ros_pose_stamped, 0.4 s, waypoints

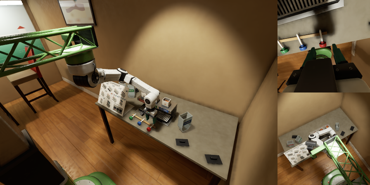R 631 -221 117, 1 0 -100, -4 -100 0, 57. Base. Camera 33 -642 890, 62 55 -55, 62 -78 -8
pose: {position: {x: 0.6312, y: -0.2213, z: 0.1166}, orientation: {x: -1.000, y: 0.022, z: -0.004, w: 0.001}}
gripper: {position: 0.0571}
base: {forward: 0.0000, left: 0.0000, turn_left: 0.000}

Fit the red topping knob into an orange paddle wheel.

pose: {position: {x: 0.6039, y: -0.2108, z: 0.0690}, orientation: {x: -1.000, y: 0.025, z: -0.002, w: -0.001}}
